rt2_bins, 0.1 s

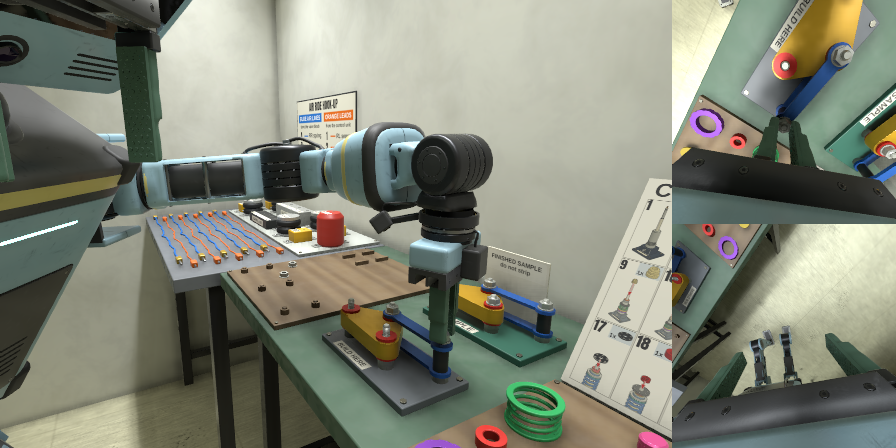R 398 -169 311, 0 0 -100, 0 -100 0, 110. L 647 103 75, 0 0 -100, 53 85 0, 16. Base. Camera 558 -380 317, -9 97 -22, 100 9 -1

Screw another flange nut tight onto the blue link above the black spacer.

0 128 128 128 128 128 128 0 128 128 128 128 128 150 233 128 128 128
